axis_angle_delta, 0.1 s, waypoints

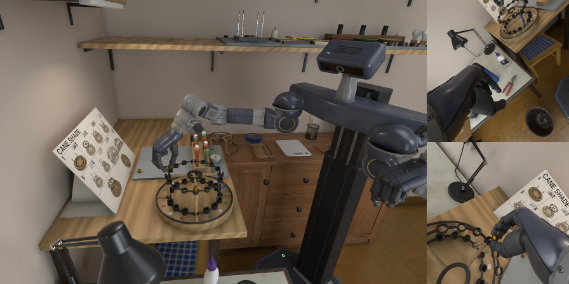R 630 -225 166, 0 0 -100, 100 -10 0, 7, tips 14 35 124, 23 57 125, 6 57 125, -10 43 56, -22 42 51. L 248 299 231, 0 -1 -100, -82 57 0, 7, tips 15 -31 125, 15 -62 125, 6 -44 74, -10 -41 66, -21 -39 59. Base. Camera 892 497 639, -48 -76 -44, -85 52 3

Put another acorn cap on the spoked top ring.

right position: -0.3 0.2 -1.0; gripper: 0.0; thumb: 0.1 1.1 -0.4; index: -0.1 -0.6 -0.2; middle: 0.0 -0.5 -0.2; ring: 0.1 -0.1 0.1; little: 0.0 0.0 0.0
left rotation: 0.10 0.19 0.98 0.2; gripper: 0.8; thumb: 0.0 0.0 0.0; index: -0.1 0.0 0.0; middle: 0.0 0.0 0.0; ring: 0.0 0.0 0.0; little: 0.0 0.0 0.0
base: 0.0 0.0 0.0
